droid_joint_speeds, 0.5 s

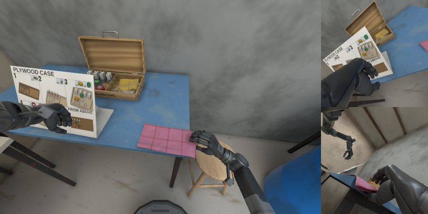R joints 2 21 -2 80 139 -74 -111, 407 -151 7, 41 87 -26, 11 23 97, 33, tips 15 21 125, 21 70 125, 4 69 126, -13 70 122, -27 70 109. L joints 88 91 -77 137 65 -71 54, 376 343 178, 0 0 -100, -100 -8 0, 16, tips 15 -31 124, 21 -62 125, 4 -63 125, -13 -63 121, -28 -65 109. Torso joints 251. Base. Head 0 42. Camera 112 1 560, 69 0 -72, 0 -100 0

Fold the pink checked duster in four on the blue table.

[0.00, 0.01, 0.01, 0.02, 0.00, 0.01, 0.02, 0.85, 0.000, 0.016, 0.000, 0.000, -0.016, 0.000, 0.000, -0.022, 0.000, 0.000, -0.016, 0.000, 0.000, -0.016, 0.000, 0.00, 0.00, 0.00, 0.00, 0.00, 0.00, 0.00, 0.83, 0.000, 0.000, 0.000, 0.000, 0.000, 0.000, 0.000, 0.000, 0.000, 0.000, 0.000, 0.000, 0.000, 0.000, 0.000, 0.000, 0.000, 0.000, 0.000, 0.00, 0.00]
